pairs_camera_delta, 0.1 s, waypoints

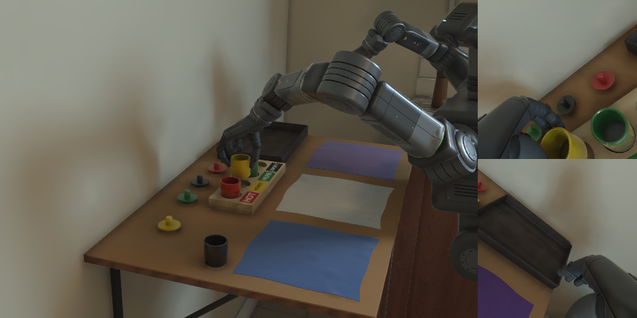R 330 -211 1794, -1 93 36, -94 -13 31, 96, tips 15 -12 123, 21 106 124, 4 106 125, -13 107 122, -28 104 102. L 4 8 1486, -1 93 36, 94 13 -31, 43, tips 15 -17 124, 24 -74 125, 7 -75 125, -10 -43 56, -22 -41 51. Base. Camera 1531, 1 -93 -36

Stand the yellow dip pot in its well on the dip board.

R: position x=+0 y=+0 z=+0 rotation rx=+0.1 ry=+0.5 rz=+0.2 | L: position x=+0 y=+11 z=+3 rotation rx=+0.2 ry=+0.1 rz=+0.0 grip=-14 thumb thumb_x=+1 thumb_y=-15 thumb_z=-2 index index_x=-1 index_y=+8 index_z=-1 middle middle_x=+0 middle_y=+8 middle_z=-2 ring ring_x=+0 ring_y=+0 ring_z=+0 little little_x=+0 little_y=+0 little_z=+0
